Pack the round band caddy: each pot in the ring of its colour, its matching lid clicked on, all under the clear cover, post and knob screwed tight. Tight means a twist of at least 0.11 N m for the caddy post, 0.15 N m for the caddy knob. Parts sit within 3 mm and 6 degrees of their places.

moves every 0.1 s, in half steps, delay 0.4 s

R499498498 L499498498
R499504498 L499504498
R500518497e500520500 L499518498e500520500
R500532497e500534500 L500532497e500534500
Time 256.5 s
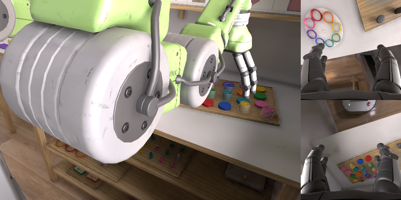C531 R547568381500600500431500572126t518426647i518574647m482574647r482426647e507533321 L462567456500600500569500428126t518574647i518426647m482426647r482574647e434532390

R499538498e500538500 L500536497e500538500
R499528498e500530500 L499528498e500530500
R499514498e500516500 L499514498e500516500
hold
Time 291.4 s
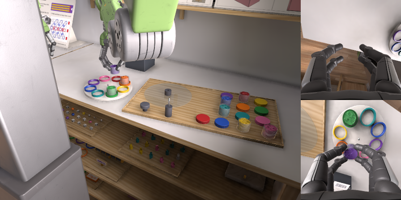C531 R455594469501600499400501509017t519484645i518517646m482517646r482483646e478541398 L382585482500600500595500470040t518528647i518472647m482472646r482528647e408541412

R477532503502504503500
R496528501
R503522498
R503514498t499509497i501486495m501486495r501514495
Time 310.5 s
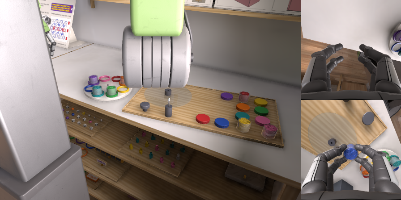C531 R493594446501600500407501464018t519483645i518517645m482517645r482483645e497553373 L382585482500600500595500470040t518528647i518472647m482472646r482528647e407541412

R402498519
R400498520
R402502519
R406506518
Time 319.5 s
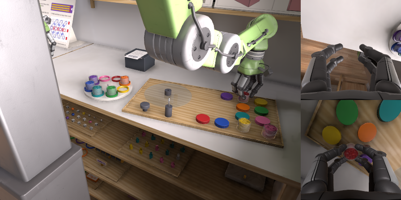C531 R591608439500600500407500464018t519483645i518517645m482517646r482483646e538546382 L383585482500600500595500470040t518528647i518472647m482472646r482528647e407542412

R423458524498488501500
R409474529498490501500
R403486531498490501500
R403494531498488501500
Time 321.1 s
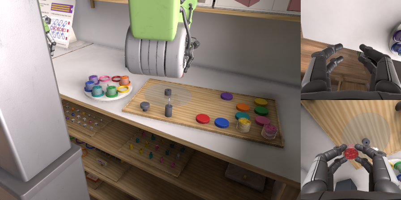C531 R522593462501600500422500437018t519483645i518517645m482517646r482483646e507547388 L382585482500600500595500470040t518528647i518472647m482472646r482528647e407542412

R405498530501488502500
R405498530501490502500
R405498530501490502500
R406500528501490502500
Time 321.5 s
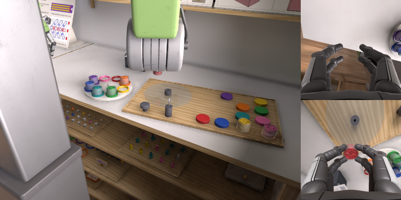C531 R501593469501600500427500431018t519483645i518517645m482517646r482483646e499545394 L382585482500600500595500470040t518528647i518472647m482472646r482528647e407542412

R409506526501490502500
R415512524503488500500
R434520520503488500500
R454528512502490503500
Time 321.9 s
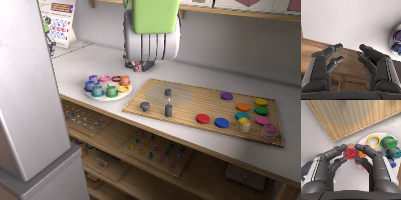C531 R479594476500600499433500425018t519483645i518517645m482517646r482483646e489541402 L382585482500600500595500470040t518528647i518472647m482472646r482528647e407542412

R476530505
R496528501
R503522498t499510496i501484494m501482493r501517493
R503512498
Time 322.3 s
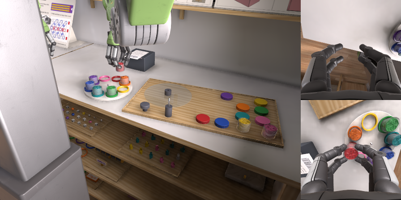C531 R462598481501600499440500420018t519483645i518517645m482517646r482483646e481536407 L382585482500600500595500470040t518528647i518472647m482472646r482528647e407542412

R503504498
Ri501484494m501483493r501517493
Ri501484494m501483493r501517493
R500498497i501484494m501482493r501517493
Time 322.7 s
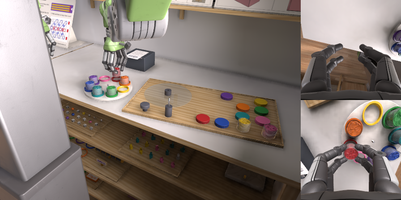C531 R460603482500600500441500419018t519483645i518517645m482517646r482483646e481537408 L383585482500600500595500470040t518528647i518472647m482472646r482528647e407542412

R500500497i501484494m501482493r501517493
R502504496i501484494m501482493r501517493
R502510496i501484494m501482493r501517493
R502514496i501484494m501482493r501517493
R502514496i501484494m501482493r501517493
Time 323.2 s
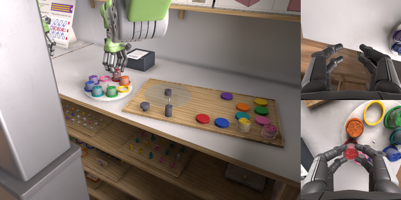C531 R461604482500600500441500419018t518483645i518517645m482517646r482483646e481537408 L382585482500600500595500470040t518528647i518472647m482472646r482528647e407542412

R502514496i501484494m501482493r501517493
R500510497i501484494m501482493r501517493
Ri501484494m501482493r501517493
Ri501484494m501482493r501517494
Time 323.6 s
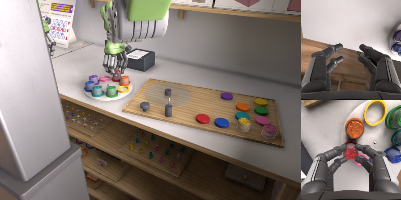C531 R461607482500600500441500419018t518483645i518517645m482517646r482483646e481537408 L382585482500600500595500470040t518528647i518472647m482472646r482528647e407542412

Ri501484494m501483493r501517493
Ri501484494m501483493r501517493
Rt500508497i501488496m501487495r501513495
Rt500503499i500496499m500495499r500504499
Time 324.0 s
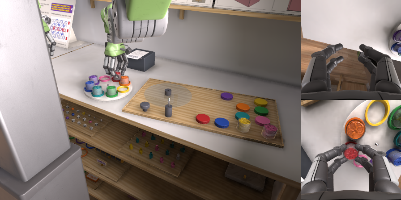C531 R461608482500600500441500419018t518483645i518517645m482517646r482483646e481537408 L382585482500600500595500470040t518528647i518472647m482472646r482528647e407542412

R502500496t500499500i500501500m500501500r500499500
Rt500499500i500501500m500501500r500499500
R502498496t500498500i500502500m500502500r500499500
R501490494t500498500i500502500m500502500r500498500
R501480494t499494500i500506500m500506500r500494500
R507464492502508499500t499488500i500511500m500511500r500488500
R516454485499520498500t500490501i500509501r500490501
R534452472500524500500
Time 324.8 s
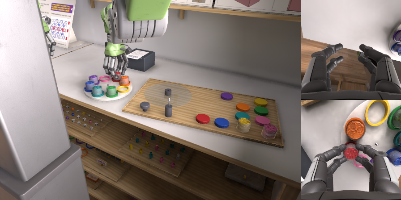C531 R461607482500600500441500419024t519480646i518520646m482520646r482480646e481538407 L382585482500600500595500470040t518528647i518472647m482472646r482528647e407542412

R553454457500524500500
R571466444497526500500
R582478436497526500500
R586490432497526500500
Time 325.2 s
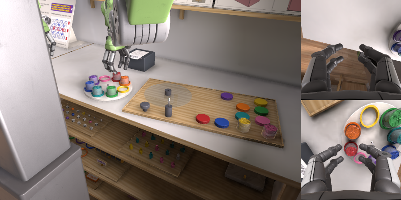C531 R465598479500600501432501427045t518469646i518530646m482530646r482470647e484540404 L382585482500600500595500470040t518528647i518472647m482472646r482528647e407542412

R586496432497526500500
R586500432499526498500
R586500432499526498500
R588500431496526498500
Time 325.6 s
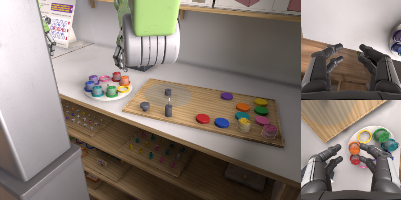C531 R481593466499600501419500441046t519469647i518530647m482531646r482469647e492548391 L383585482500600500595500470040t518528647i518472647m482472646r482528647e407542412

R586500432496526498500
R586502432497526500500
R588502431497526500500
R588500431497526500500
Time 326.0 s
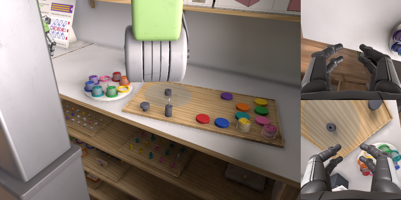C531 R500593451500600501409500458046t519469647i518530647m482531646r482469647e500554377 L382585482500600500595500470040t518528647i518472647m482472646r482528647e407542412

R586500432499526498500
R586502432499526498500
R588502431497526500500
R588500431497526500500
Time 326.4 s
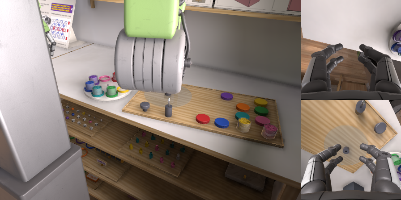C531 R519593437499600501403499477046t519469647i518530647m482531646r482469647e505555365 L382585482500600500595500470040t518528647i518472647m482472646r482528647e407542412

R588500431499526498500
R588500431498526497500
R588502431498526497500
R586502432499526498500
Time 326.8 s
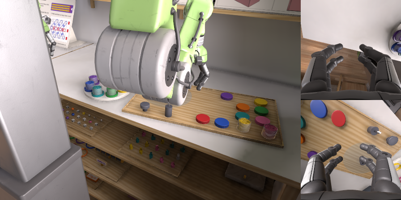C531 R538593422499600501400499497046t519469647i518530647m482531646r482469647e507556356 L382585482500600500595500470040t518528647i518472647m482472646r482528647e407542412

R586504432497526500500
R582508436499526498500
R574514442499526498500
R558522454499524498500
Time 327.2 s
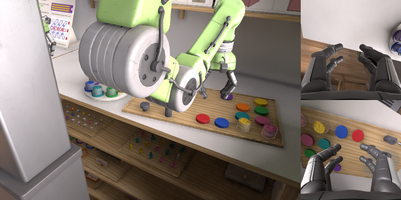C531 R556593408500600501401499517046t519469647i518530647m482531646r482469647e510556352 L383585482500600500595500470040t518528647i518472647m482472646r482528647e407542412

R542530466499522498500
R521532481499514498500
R507530492
R500522497
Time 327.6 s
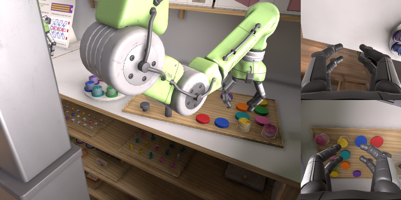C531 R572596396499600500406499535046t519469647i518530647m482531646r482469647e514558351 L383585482500600500595500470040t518528647i518472647m482472646r482528647e407542412

R499514498
hold
hold
hold
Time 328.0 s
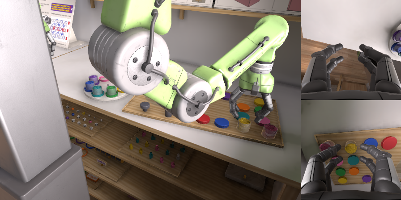C531 R575603393500600500409500541046t519469647i518530647m482531646r482469647e515561351 L383585482500600500595500470040t518528647i518472647m482472646r482528647e407542412

R499514498t500503500i500497500m500498500r500503500
R498528497t500509500i500491500m500492500r500509500
R499526498t500512500i500488500m500489500r500512500
R500518497t500512500i500488500m500489501r500512500
R500510497t500505500i500495500m500490500r500506500
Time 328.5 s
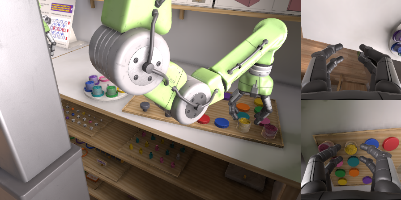C531 R575604393500600500409500541046t519469647i518530647m482531646r482469647e514562351 L383585482500600500595500470040t518528647i518472647m482472646r482528647e407542412

Rt500504500m500495500r500505500
Rt500503499i500494498m500495498r500506498
Rt500509497i500486495m500488496r500514495
Rt500510496i500484494m500486494r500515494
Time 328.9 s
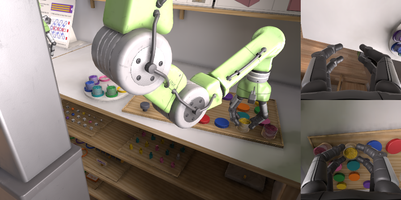C531 R575609393500600500409500541021t519482647i518519647m482521647r482481647e514564350 L383585482500600500595500470040t518528647i518472647m482472646r482528647e407542412

hold
R499498498r500515494
R499490498m500487495
R499480498t499509496i500485494
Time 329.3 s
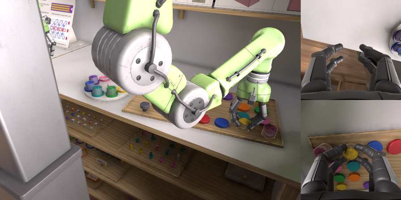C531 R575609393500600500409500541018t519484646i518517646m482519647r482482647e514564350 L383585482500600500595500470040t518528647i518472647m482472646r482528647e407542412

R494468502m500486495r500516494
R486456508i500484494
R466448518t500510496m500485494
R447448530t500511496i500482493m500483494r500518493
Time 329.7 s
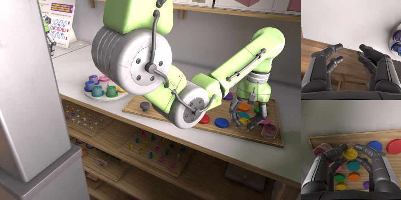C531 R575608393500600500409500541017t519484646i518517646m482518646r482483646e514563350 L383585482500600500595500470040t518528647i518472647m482472646r482528647e407542412

R427460543t500512495i500481492m500482493r500520492
R413474551t499512495
R405486554
R405494557
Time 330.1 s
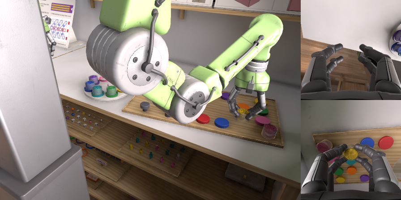C531 R569598396500600500409500541017t519484646i518517646m482518646r482483646e512559350 L383585482500600500595500470040t518528647i518472647m482472646r482528647e407542412

R405500557
R405500557
R404500555
R404500555
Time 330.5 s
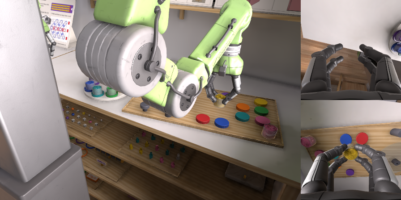C531 R550593408501600499409501541016t519485646i518517646m482518646r482483646e507558351 L382585482500600500595500470040t518528647i518472647m482472646r482528647e407542412

R404500555
R404500555
R403498558
R405498557
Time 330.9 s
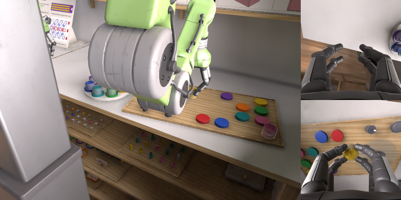C531 R529593421501600499409501541016t519485646i518517646m482518646r482483646e504558354 L383585482500600500595500470040t518528647i518472647m482472646r482528647e407542412

R404498555
R404500555
R405500557
R407500556
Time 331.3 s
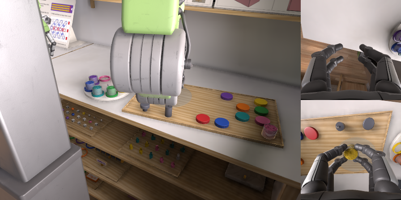C531 R508593434501600499409501541016t519485646i518517646m482518646r482483646e501558364 L382585482500600500595500470040t518528647i518472647m482472646r482528647e407542412

R411506552
R421510545
R438518534
R458528524
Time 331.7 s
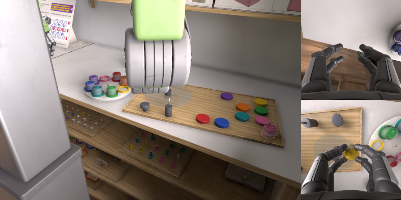C531 R487594447501600499409501541016t519485646i518517646m482518646r482483646e494558377 L382585482500600500595500470040t518528647i518472647m482472646r482528647e407542412

R478532511
R494528502
R500520497
R502512499
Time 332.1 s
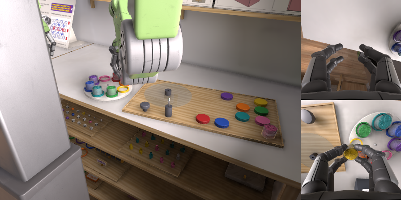C531 R472598456501600499409501541016t519485646i518516646m482517646r482483646e488559386 L382585482500600500595500470040t518528647i518472647m482472646r482528647e407542412

hold
R502500499
hold
Re503470490
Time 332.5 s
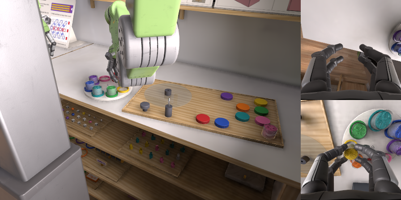C531 R470603457500600499409501541015t519485646i518516646m482517646r482483646e488561385 L383585482500600500595500470040t518528647i518472647m482472646r482528647e407542412

hold
hold
R502498496
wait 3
R500504497
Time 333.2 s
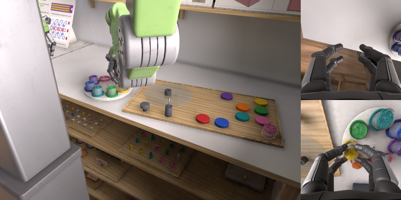C531 R470604457500600500409500541015t519486645i518516646m482517646r482483646e488561385 L382585482500600500595500470040t518528647i518472647m482472646r482528647e407542412

R499510496
R499514496
R500516497
R502514499
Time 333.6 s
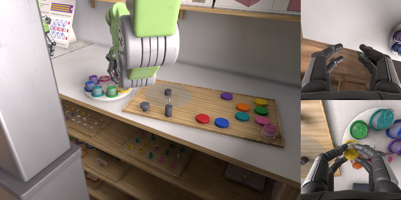C531 R470604457500600500409500541015t519486645i518516646m482516646r482483646e488561385 L382585482500600500595500470040t518528647i518472647m482472646r482528647e407542412

R500510497t499510496i501482493m501483493r501520491
R500504497
hold
hold
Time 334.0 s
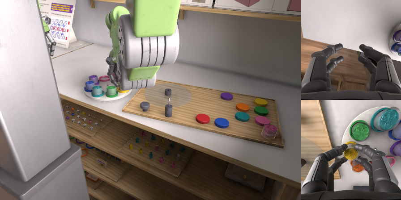C531 R470608457500600500409500541015t519485646i518516646m482517646r482483646e489562384 L382585482500600500595500470040t518528647i518472647m482472646r482528647e407542412

Rt499505498i500491497m500491497r500510496
R500500497t500499500i500499500m500499500r500501500
Ri500501500m500501500r500499500
R502498496t500499500i500502500m500502500r500499500
R502490496t500498500i500502500m500502500r500499500
R502480496t500497500i500502500m500502500r500498500
R504464495500506500500t499490500i500509500m500509500r500491500
R511454492500512500500t499487500i500514500m500514500r500486499
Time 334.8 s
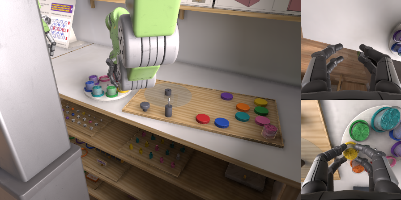C531 R470608457500600500409500541019t520483646i518518646m482518646r482481647e489562384 L382585482500600500595500470040t518528647i518472647m482472646r482528647e407542412

R533452480500514500500t499490500i500510500m500510500r500490500
R556456465500514500500m500504500r500495500
R576466455500514500500
R587478446499512498500
